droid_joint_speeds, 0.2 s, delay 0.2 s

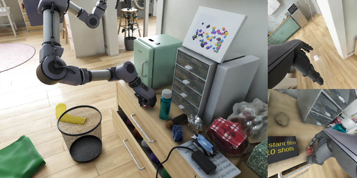R joints -29 42 107 2 -57 71, 336 -521 450, 0 0 -100, 72 -69 0, 25, tips 14 18 125, 23 73 125, 5 44 74, -11 40 66, -27 37 60. L joints 45 -6 108 -7 -115 -2, 575 239 796, 0 0 -100, -100 0 0, 96, tips 15 12 123, 26 -105 124, 5 -106 125, -16 -106 122, -40 -102 103. Torso joints 292. Base. Camera -79 -1146 1043, 40 73 -55, 88 -48 0

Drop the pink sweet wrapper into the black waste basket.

[0.00, 0.00, 0.00, 0.00, 0.00, 0.00, 0.94, 0.000, 0.010, 0.000, -0.006, -0.018, 0.000, 0.000, 0.000, 0.000, 0.000, 0.000, 0.000, 0.000, 0.000, 0.000, 0.00, 0.00, 0.00, 0.00, 0.00, 0.00, 0.00, 0.000, 0.000, 0.000, 0.000, 0.000, 0.000, 0.000, 0.000, 0.000, 0.000, 0.000, 0.000, 0.000, 0.000, 0.000, 0.000, 0.000, 0.000, 0.00]
